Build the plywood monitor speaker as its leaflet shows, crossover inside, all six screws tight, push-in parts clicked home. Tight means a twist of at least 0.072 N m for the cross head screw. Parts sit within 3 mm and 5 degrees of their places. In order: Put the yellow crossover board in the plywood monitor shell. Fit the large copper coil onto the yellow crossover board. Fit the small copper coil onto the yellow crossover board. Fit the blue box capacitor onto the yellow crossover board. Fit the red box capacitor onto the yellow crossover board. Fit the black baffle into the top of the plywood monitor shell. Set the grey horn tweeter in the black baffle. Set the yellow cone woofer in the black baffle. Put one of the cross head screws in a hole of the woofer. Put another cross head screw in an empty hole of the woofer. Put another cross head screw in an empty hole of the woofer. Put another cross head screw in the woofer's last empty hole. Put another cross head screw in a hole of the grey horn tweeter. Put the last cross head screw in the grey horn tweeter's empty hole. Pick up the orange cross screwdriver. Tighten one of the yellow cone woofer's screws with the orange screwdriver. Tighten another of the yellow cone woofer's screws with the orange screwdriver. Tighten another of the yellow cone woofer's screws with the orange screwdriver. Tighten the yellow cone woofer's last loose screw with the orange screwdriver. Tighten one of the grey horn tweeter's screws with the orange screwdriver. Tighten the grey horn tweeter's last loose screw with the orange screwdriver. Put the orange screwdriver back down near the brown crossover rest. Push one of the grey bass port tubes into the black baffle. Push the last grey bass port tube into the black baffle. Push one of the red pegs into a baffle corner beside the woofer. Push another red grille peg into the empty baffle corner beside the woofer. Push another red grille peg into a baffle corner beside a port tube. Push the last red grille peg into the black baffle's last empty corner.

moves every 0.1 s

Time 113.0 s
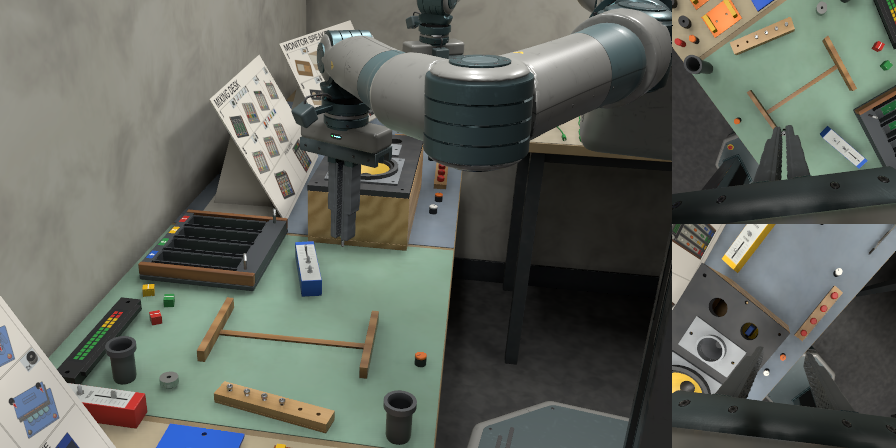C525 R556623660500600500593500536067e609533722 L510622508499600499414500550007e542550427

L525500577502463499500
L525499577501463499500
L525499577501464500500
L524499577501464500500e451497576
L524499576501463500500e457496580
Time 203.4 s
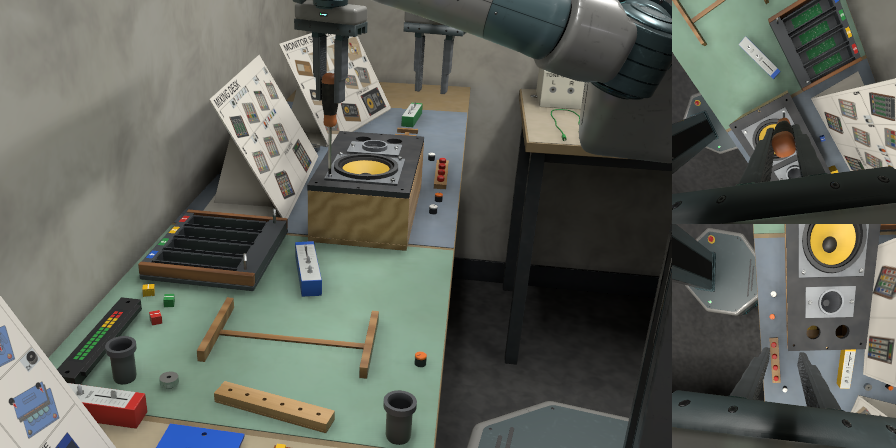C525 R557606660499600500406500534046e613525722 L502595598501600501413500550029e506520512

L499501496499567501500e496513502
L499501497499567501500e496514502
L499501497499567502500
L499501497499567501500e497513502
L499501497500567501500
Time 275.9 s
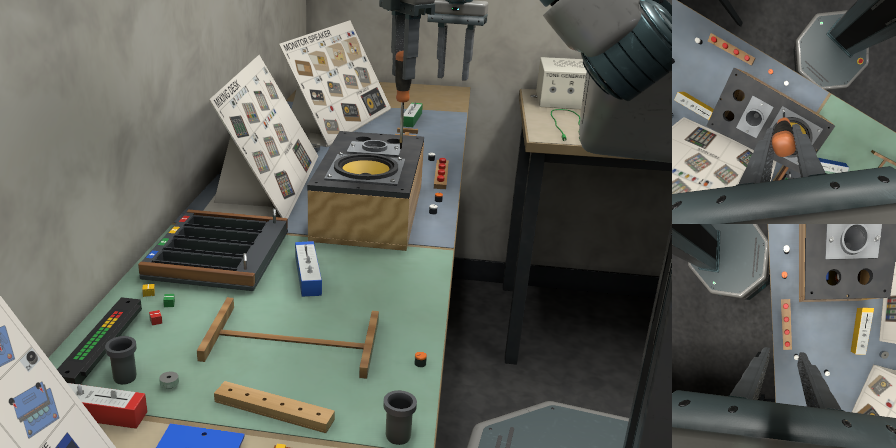C525 R572606689500600500406500534046e646536730 L538590624500600499556499417029e538480549

L500498498500437501500
L501498499501455500500
hold
L500499499501493500500
hold
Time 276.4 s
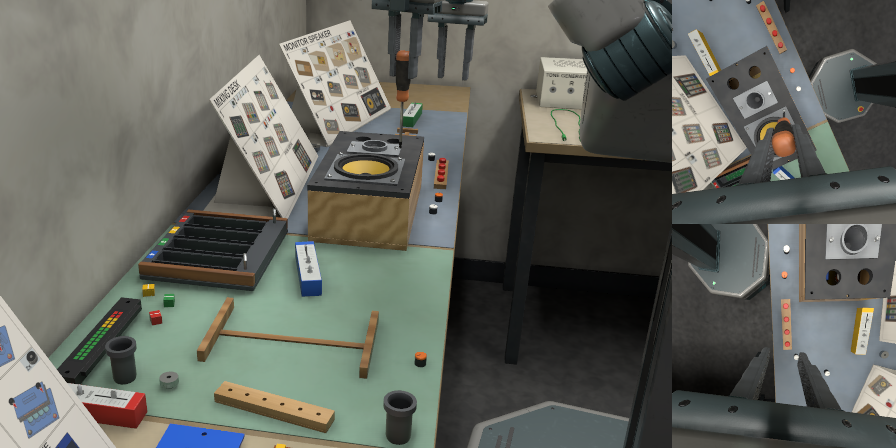C525 R572606689500600500406500534046e646536730 L538589624500600500589500454029e546475552

L500499498
L501500498
L501507497e494507504
L501515497e487513504
L500517497e486514505
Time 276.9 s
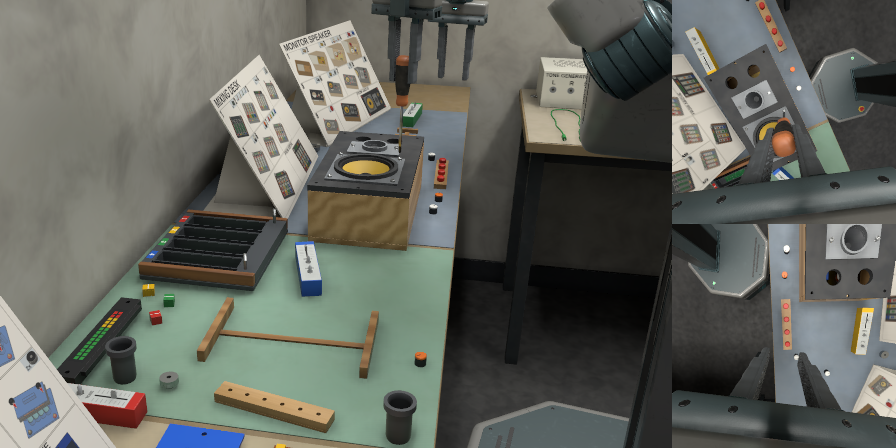C525 R573606689500600500406500534046e646536730 L538593623500600500589500454029e545476553

L500514498500499500500e490511505
hold
L501503498500503500500
L501501498499523501500
L501501498499544501500
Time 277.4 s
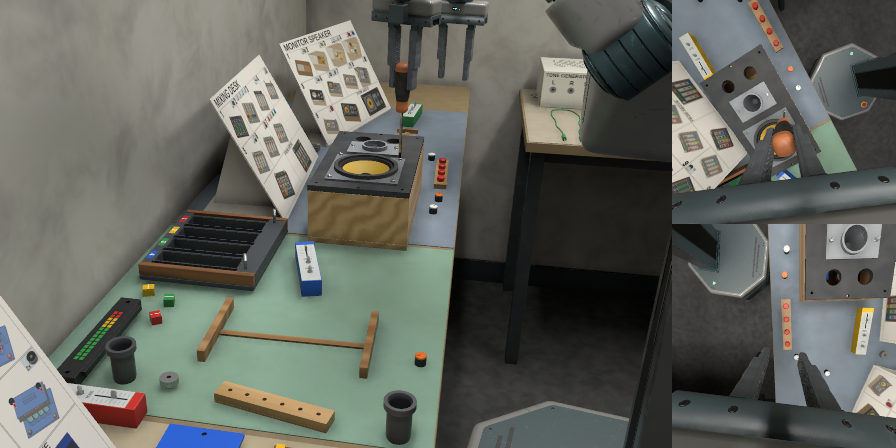C525 R573606689500600500406500534046e646536730 L538595623500600500582500442029e541479553

L500501497500560500500e471524491
L499501497500566500500
L500501497500567500500
L500501497499567500500e471530493
L500501498499568500500
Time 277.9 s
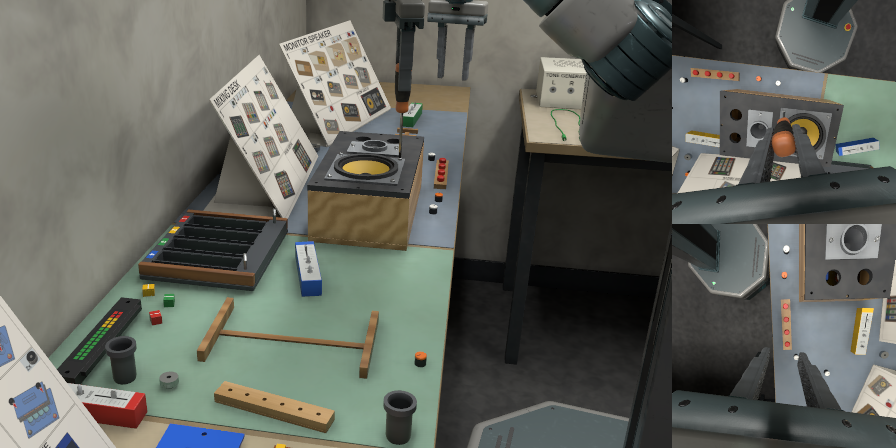C525 R572606689500600500406500534046e646536730 L538595623500600501499501400029e529488547

L500501498499568500500e476530496
L501501497499568500500
L501501497499568501500e481528498
L501501496499568501500
L500501497499568501500e484527500
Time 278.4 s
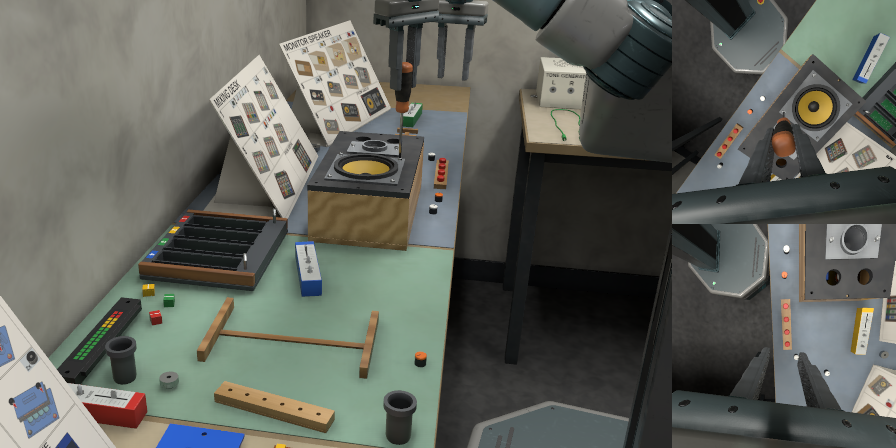C525 R572606689500600500406500534046e646536730 L538595624500600502415501448029e520500544

L499501497498567501500
L499501497498567501500e488525503
L499501497498568501500
L499501496499568501500e491522503
L500501496499568502500e492521503
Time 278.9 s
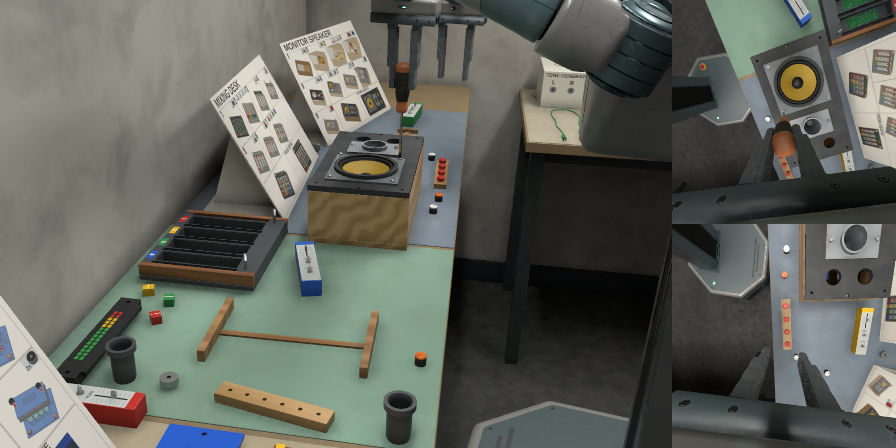C525 R572606689500600500406500534046e646536730 L538595624501600501410501544029e514511542

L500501496499568502500e494520505
L500501497499568502500e494520505
L499501497499568502500
L499501497499568501500
L499501497499568502500e496518505
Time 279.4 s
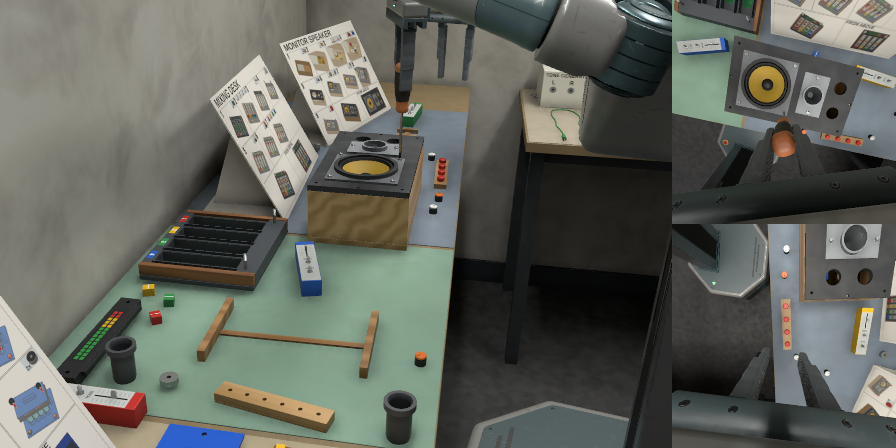C525 R572606689500600500406500534046e646536730 L538595623501600501490499599029e511519542

L499501497499568502500
L499501497499564502500
L499501497499545501500e498510503
L499501498499524501500
hold
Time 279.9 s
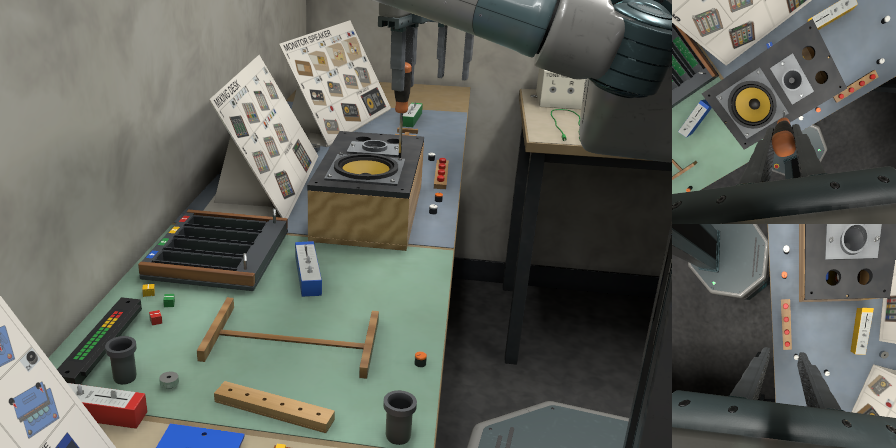C525 R572606689500600500406500534046e646536730 L538595623501600501556499583029e509525542

hold
hold
L500489497
L500479497499496501500
L500478497499477501500
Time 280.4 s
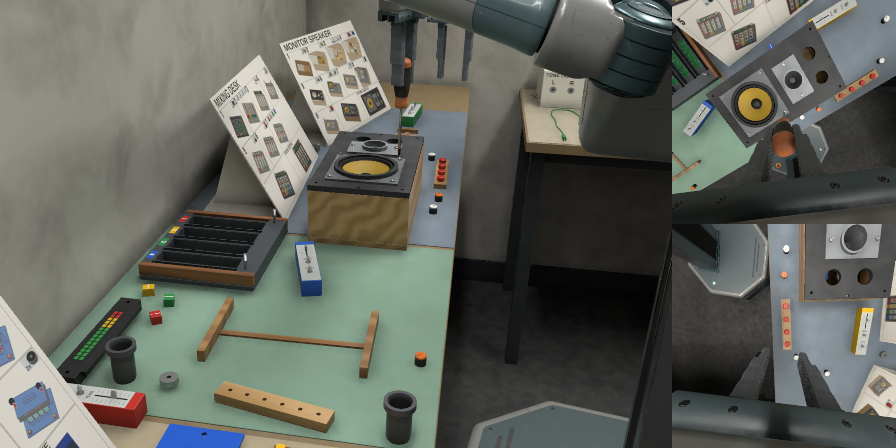C525 R572606689500600500406500534046e646536730 L538592623501600500554500584029e510523542

L501486499500456501500e506482501
L501495499500441501500e506482500
L501498499500435500500e507481500
L501499498500434500500
L501499498500433500500e507483500
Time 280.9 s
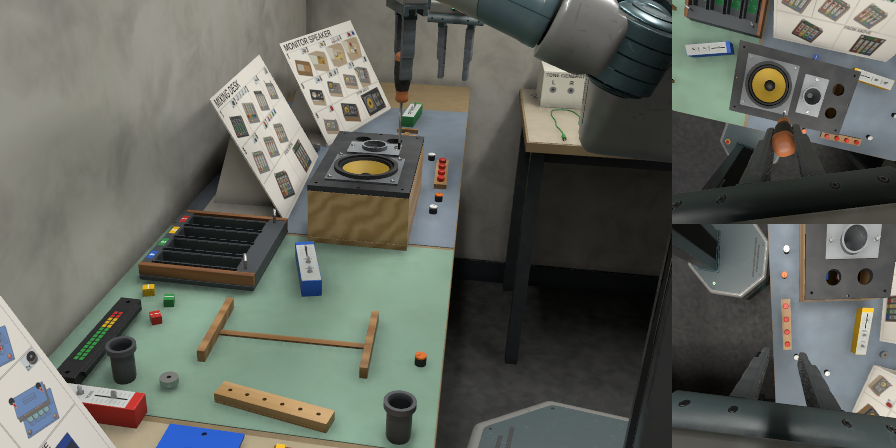C525 R572606689500600500406500534046e647536730 L538590623500600500479500598029e513514542

L501499498500433500500e508482501
L501499499500433500500
L501498499500433500500e511478502
L501498499500433500500
L500498499500433500500
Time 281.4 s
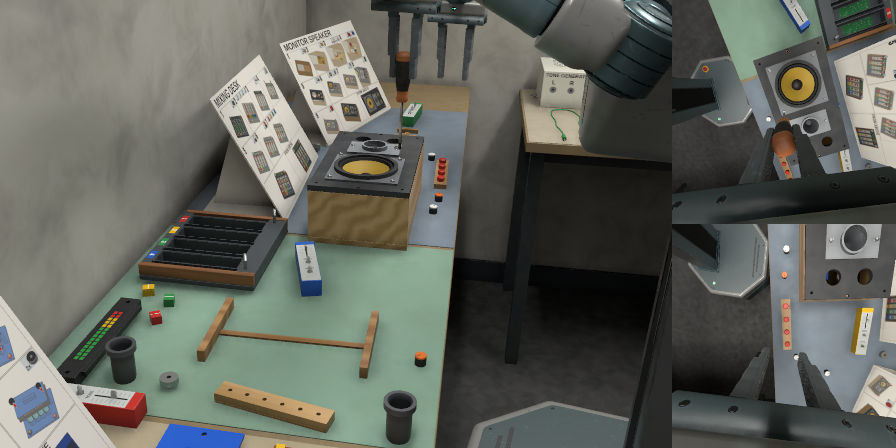C525 R572606689500600500406500534046e647536730 L538590623500600500403500525029e517505542

L500499498500433500500e513478502
L500499498500433500500
L501499498500433501500e517475504
L501499499500433501500
L501499499500433501500e520475506
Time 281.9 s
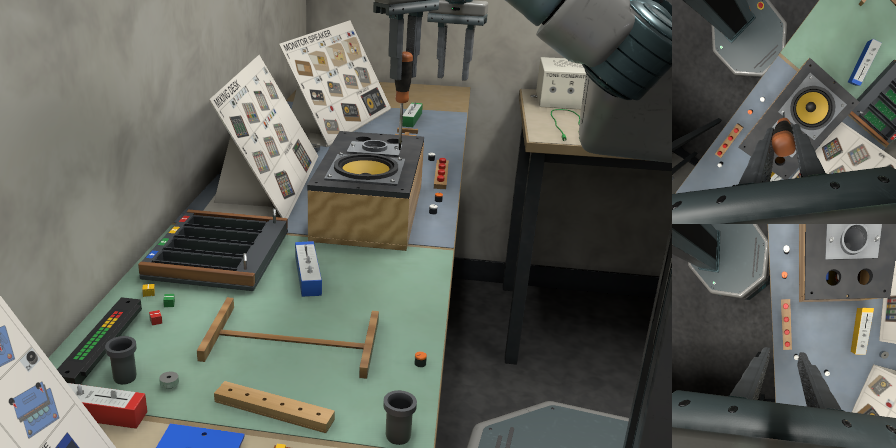C525 R572606689500600500406500534046e647536730 L538590623500600499427499431029e523495544

L501498499501433500500
L501498498501433500500e524474507
L501498498500433500500
L500498498500433500500e528475511
L500499499500433500500
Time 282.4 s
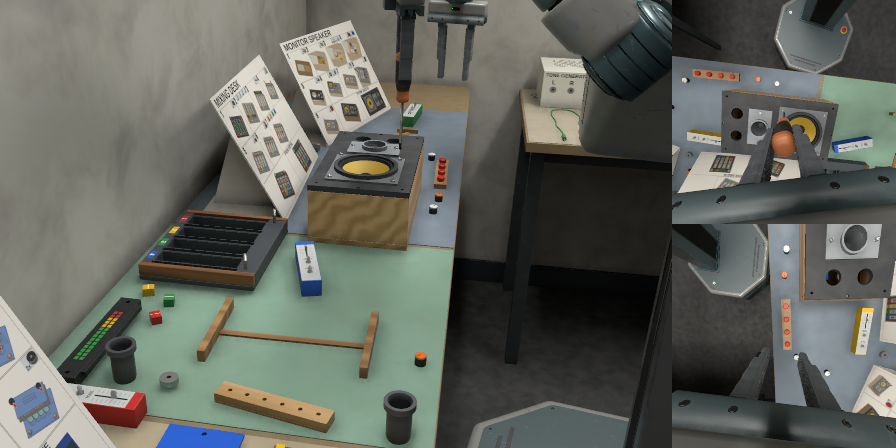C525 R572606689500600500406500534046e646536730 L538590623500600499519499402029e534484547

L500499499500433500500e531476514
L501499499500433500500
L501498498500437501500
L501498498500456501500
L500498498501477501500
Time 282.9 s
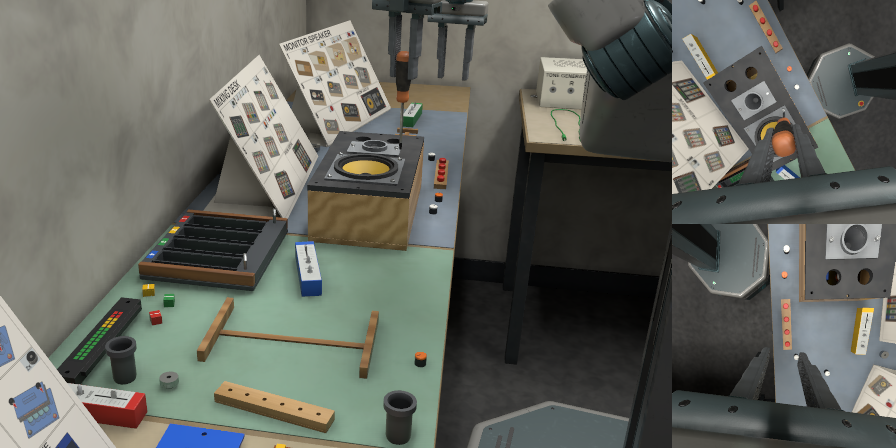C525 R573606689500600500406500534046e646536730 L538590623500600499587500451029e547474553

hold
hold
L500499498500500500500
L501501499
L502508500e493509505
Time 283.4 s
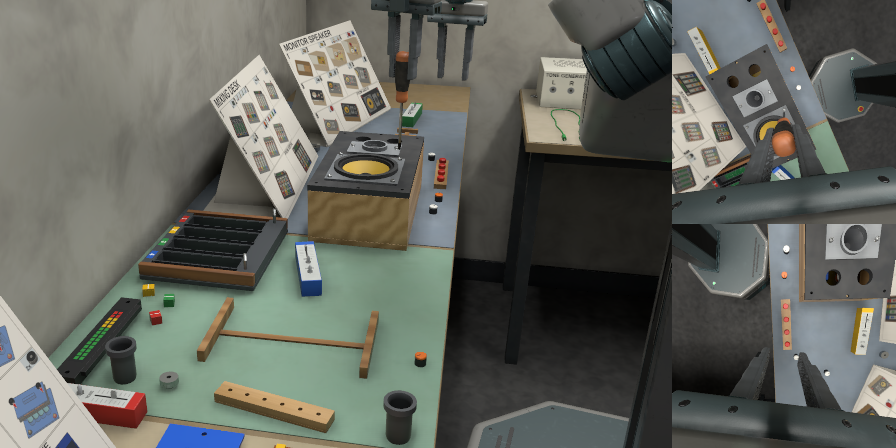C525 R572606689500600500406500534046e646536730 L538590623500600500589500454029e547474553

L502515501e487515506
L502517500e484517505
L501513499e485514503
L500507498e488511501
L500503497500504500500e488510498
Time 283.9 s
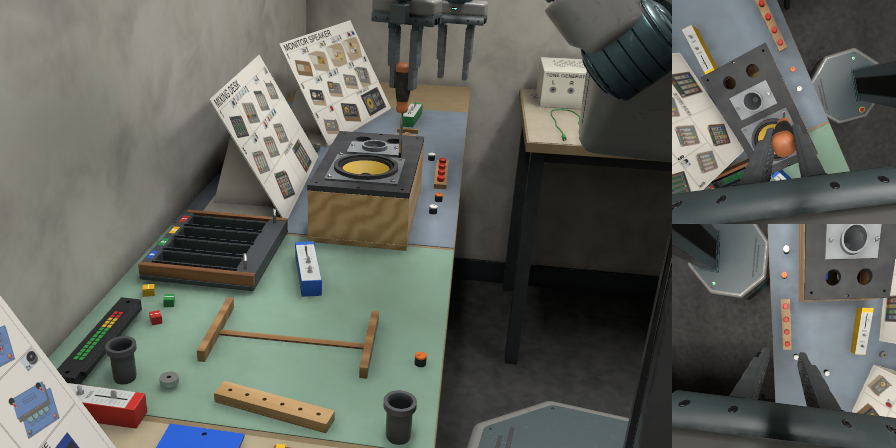C525 R572606689500600500406500534046e646536730 L538595624500600500589500454029e542478554

L500502498500523500500
L500502498500545500500
L500502498500561500500e468526490
L500502497500568500500
L500502497500570500500e470530491
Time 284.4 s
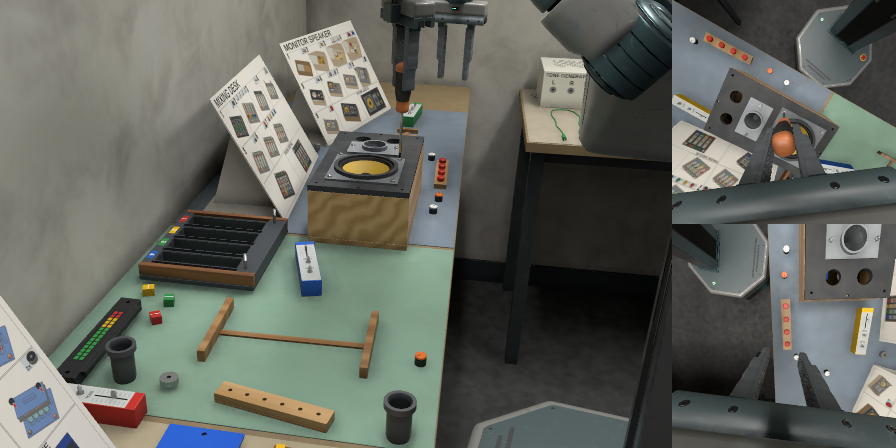C525 R572606689500600500406500534046e646536730 L538595624500600500536500407029e533486549

L500502498500570500500
L500502498499570500500e474531494
L500501498499570500500
L500501498499570500500e479529496
L500501497499570500500
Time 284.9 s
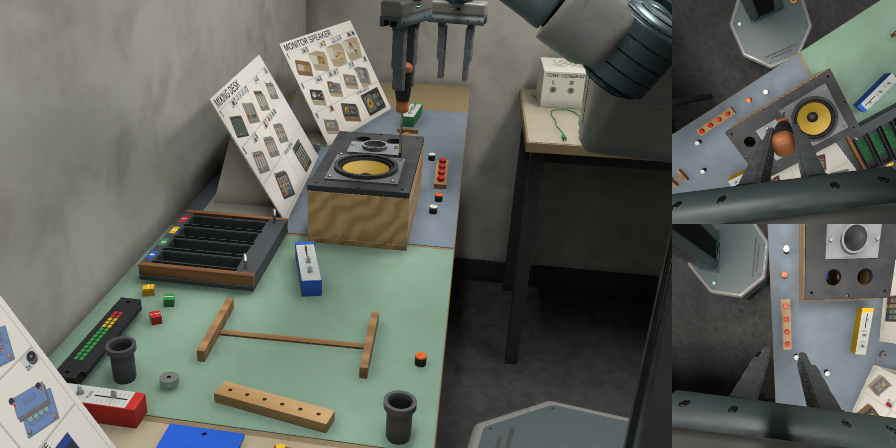C525 R572606689500600500406500534046e646536730 L538595624500600500438500422029e522498545

L500501497500570500500e484527498
L500501497500570500500
L500501497499570500500
L500501497499570501500e488526502
L500501497499570501500
